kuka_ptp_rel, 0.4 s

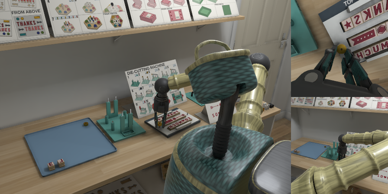R joints 150 64 22 120 -75 -70 -90, 596 -427 62, 1 0 -100, -78 -63 -1, 25. Torso joints 528. Camera -225 672 914, 58 -68 -45, -75 -66 3

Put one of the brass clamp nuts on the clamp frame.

PTP_REL {A1 -0.18, A2 -0.07, A3 -0.02, A4 -0.10, A5 -0.05, A6 0.16, A7 -0.05}
GRIP(0.0)
